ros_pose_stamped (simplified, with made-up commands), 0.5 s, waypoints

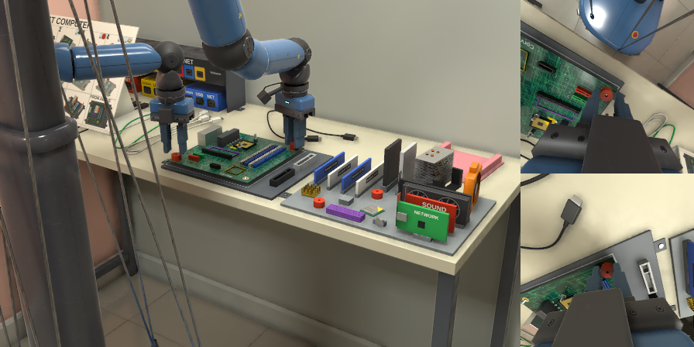R 523 -154 860, 0 0 -100, -24 -97 0, 23. L 313 57 870, 0 0 -100, -36 93 0, 29. Base. Camera -798 -1001 1489, 74 53 -42, 58 -82 -3
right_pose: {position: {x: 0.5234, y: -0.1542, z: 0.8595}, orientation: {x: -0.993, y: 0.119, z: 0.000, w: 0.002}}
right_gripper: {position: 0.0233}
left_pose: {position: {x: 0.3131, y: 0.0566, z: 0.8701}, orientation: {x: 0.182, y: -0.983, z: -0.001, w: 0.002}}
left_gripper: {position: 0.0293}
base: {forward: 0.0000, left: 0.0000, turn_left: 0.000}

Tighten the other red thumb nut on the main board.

right_pose: {position: {x: 0.5231, y: -0.1551, z: 0.8592}, orientation: {x: -0.847, y: 0.531, z: -0.001, w: 0.002}}
right_gripper: {position: 0.0173}
left_pose: {position: {x: 0.3319, y: 0.1188, z: 0.9055}, orientation: {x: 0.430, y: -0.903, z: 0.000, w: 0.001}}
base: {forward: 0.0001, left: -0.0002, turn_left: 0.000}
